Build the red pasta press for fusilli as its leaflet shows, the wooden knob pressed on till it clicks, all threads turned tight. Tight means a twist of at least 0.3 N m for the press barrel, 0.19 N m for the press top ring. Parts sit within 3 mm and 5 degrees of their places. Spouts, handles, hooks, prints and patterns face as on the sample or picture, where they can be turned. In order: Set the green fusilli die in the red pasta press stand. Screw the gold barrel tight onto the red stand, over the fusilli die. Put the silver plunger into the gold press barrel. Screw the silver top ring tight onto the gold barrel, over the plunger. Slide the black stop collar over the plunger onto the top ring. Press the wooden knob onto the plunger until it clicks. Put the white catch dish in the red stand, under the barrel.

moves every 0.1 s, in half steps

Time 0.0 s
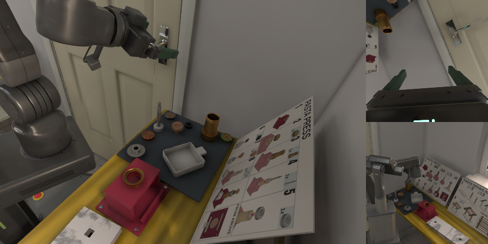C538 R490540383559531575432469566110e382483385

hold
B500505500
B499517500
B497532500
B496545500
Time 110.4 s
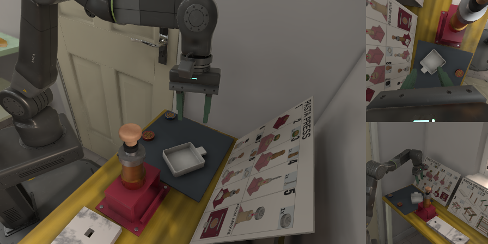C538 R515579353506599486403509522053e425517394

R527538528503538510500
R525538527501538508500
R523540525499536508500
R521542523497536510500
R520544521497536510500
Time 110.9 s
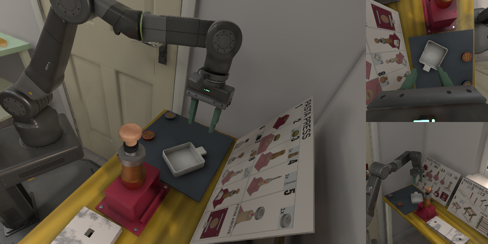C538 R522591360492599486416501555053e439526396

R518544520495536509500
R516544518495536509500
R512546514493536509500
R509546511491536509500
R505544509491534507500
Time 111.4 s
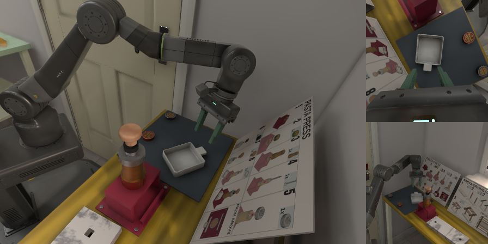C538 R527604364478596485440499580053e451537397

R501538506493526505500
R498530502496518503500
R498524500498510502500
R498522500
R496512499
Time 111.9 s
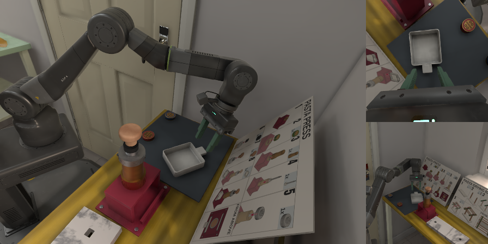C538 R527613365473595485453500588053e455542397

R496502501
hold
hold
R498498500
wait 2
R496498498
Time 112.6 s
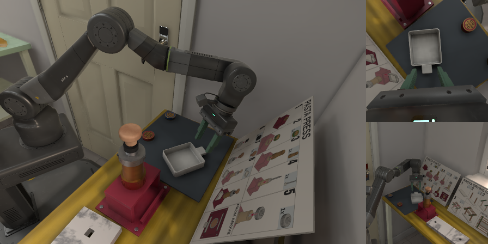C538 R527613365473595485453500588053e455542398

hold
hold
hold
R498506500
R498516500
R498530500
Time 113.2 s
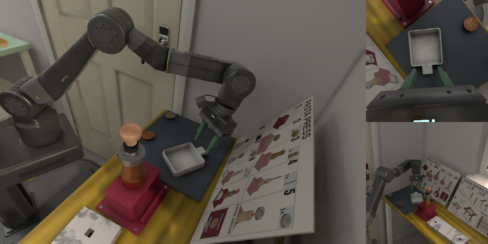C538 R527615365473595485453500588053e455542397

R496536501
R498530502
R498518500
R498508500
hold
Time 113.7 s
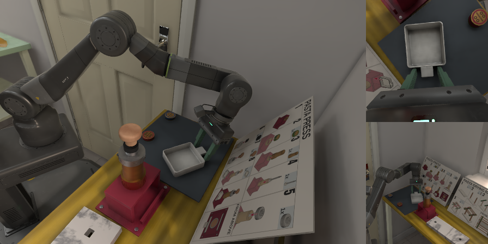C538 R527622365473595485453500588053e457544397

hold
R498498500500500500460
R498498500500500500460
R498498500500500500460
hold
R498498500500500500460
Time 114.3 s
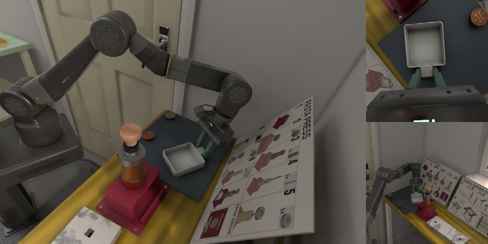C538 R527622365473595485453500588030e457544397

R498498500500500500470
R496496501
R496484501
R496472503500498500500
R490472513502488498500
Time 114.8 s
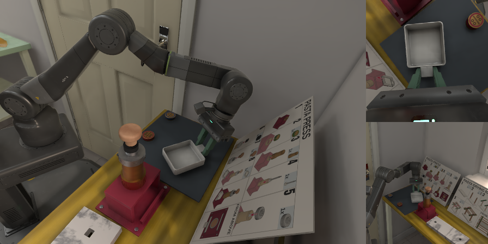C538 R527619365473595485451500587030e456543397

R485478524506476499500
R476480531508468499500
R468482532508464499500
R462482529508464497500
R458484525508464497500
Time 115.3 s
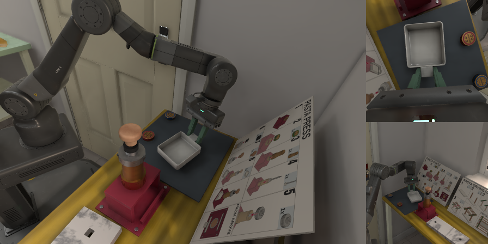C538 R519615373480597485426495567030e446532401

R453486522508464499500
R451486520508464499500
R450488516508464497500
R446488511506462497500
R445490507506462497500
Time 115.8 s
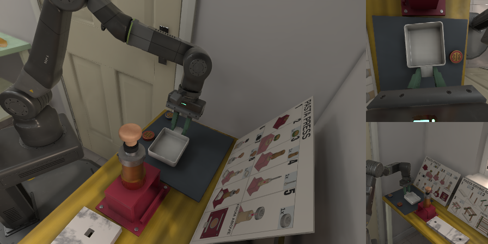C538 R506612377488598487407494537030e431520403

R445492507506464497500
R445492503504464497500
R443492503504464497500
R441494501504464497500
R442494497502464496500
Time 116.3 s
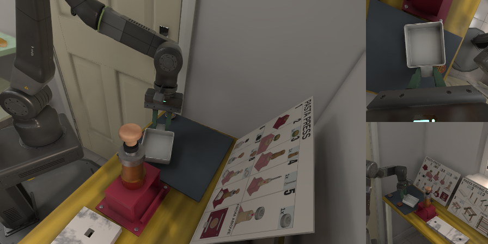C538 R491611378496599490400496503030e415511403

R440496494502462496500
R440496494502462496500
R439496492501464494500
R437498488501464494500
R437500486501464494500
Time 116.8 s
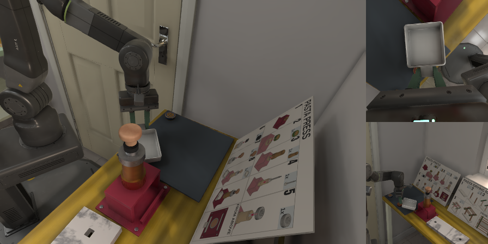C538 R475611375505600492405502468030e398505403

R438500484499462494500
R436500480497462494500
R435502475497464494500
R433504471495464493500
R432506465493464493500
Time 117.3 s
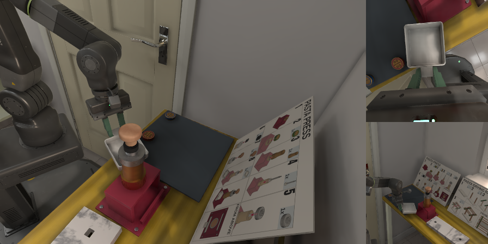C538 R457612369514599493423506437030e381502403

R431510457491464491500
R432514447489464491500
R440518434485466492500
R449520423483468494500
R469520427485472494500
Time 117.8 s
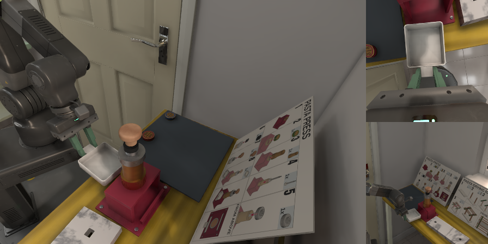C538 R441617351525596488447503415030e372502405

R488518440486480496500
R505514462490488499500
R514510482
R511506495
R504502501500500498500
